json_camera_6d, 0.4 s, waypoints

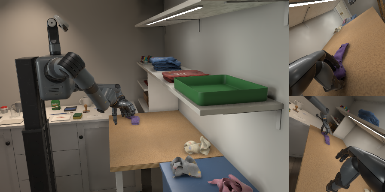R -144 135 1578, 11 92 37, 45 -38 81, 80, tips 17 -2 124, 28 95 124, 6 95 125, -17 95 121. L -128 154 2118, 19 98 9, -73 8 68, 38, tips 16 -16 124, 26 -70 125, 6 -71 125, -15 -71 121. Base. Camera 1463, -4 -97 -22
{"right": {"position": [-0.144, 0.135, 1.578], "rotation": [-0.887, -0.073, 0.455, 0.447, -0.375, 0.812], "gripper": 0.080, "thumb": [0.017, -0.002, 0.124], "index": [0.028, 0.095, 0.124], "middle": [0.006, 0.095, 0.125], "ring": [-0.017, 0.095, 0.121]}, "left": {"position": [-0.128, 0.154, 2.118], "rotation": [-0.659, 0.198, -0.726, -0.728, 0.079, 0.681], "gripper": 0.038, "thumb": [0.016, -0.016, 0.124], "index": [0.026, -0.070, 0.125], "middle": [0.006, -0.071, 0.125], "ring": [-0.015, -0.071, 0.121]}, "base": [0.000, 0.000, 0.000]}

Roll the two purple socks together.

{"right": {"position": [-0.144, 0.135, 1.578], "rotation": [-0.887, -0.073, 0.456, 0.448, -0.376, 0.811], "gripper": 0.080, "thumb": [0.017, -0.002, 0.124], "index": [0.028, 0.094, 0.125], "middle": [0.006, 0.095, 0.124], "ring": [-0.017, 0.095, 0.121]}, "left": {"position": [-0.122, 0.158, 2.115], "rotation": [-0.658, 0.199, -0.726, -0.725, 0.091, 0.683], "gripper": 0.023, "thumb": [0.016, -0.022, 0.124], "index": [0.024, -0.061, 0.125], "middle": [0.006, -0.063, 0.125], "ring": [-0.015, -0.065, 0.121]}, "base": [0.000, 0.000, 0.000]}
